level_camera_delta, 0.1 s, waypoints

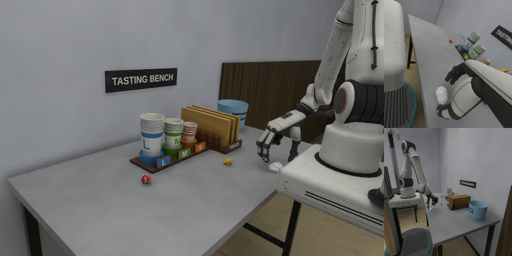R 370 414 954, -2 100 -9, -99 -2 -10, 83, tips 21 14 177, 34 118 178, 9 118 178, -14 57 94, -30 55 84. Base. Camera 1271, 2 31 95, 100 -7 0

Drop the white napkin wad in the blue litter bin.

R500510495500500500494t500505499i500496500m500496500r500500499l501500500 B501501500
